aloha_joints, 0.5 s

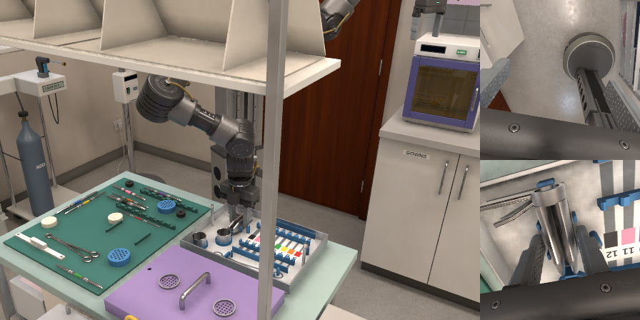R joints 72 50 -109 110 -62 -21 -148, 400 -339 30, 0 0 -100, 92 40 0, 38. L joints -12 140 26 114 -72 46 139, 400 411 511, 0 0 -100, 0 -100 0, 110. Torso joints 929. Base. Camera 1314 -957 760, -75 50 -43, 55 83 1
[-0.201, 2.441, 0.457, 1.993, -1.251, 0.809, 2.433, 1.00, 1.260, 0.876, -1.906, 1.919, -1.078, -0.374, -2.575, 0.34, 0.929, 0.000, 0.000, 0.000]

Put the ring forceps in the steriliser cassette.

[-0.201, 2.443, 0.459, 1.995, -1.251, 0.811, 2.437, 1.00, 1.399, 1.015, -1.847, 2.101, -1.240, -0.283, -2.233, 0.34, 0.929, 0.000, 0.000, 0.000]
